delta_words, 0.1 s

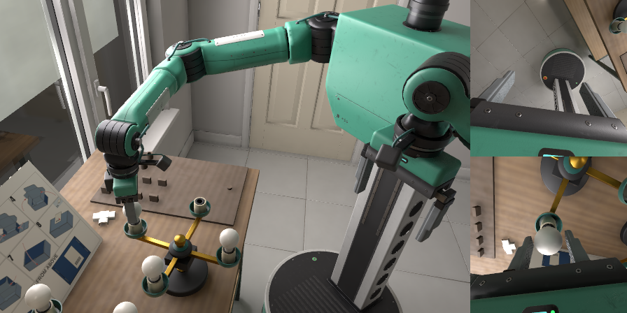R -226 641 626, 0 100 0, 22 0 -98, 53. L 260 397 407, 0 100 0, -54 0 84, 110. Base. Camera 840, 2 60 80, 100 -4 0

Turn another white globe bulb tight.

R right 1 ccw 27 L right 0 B500500500
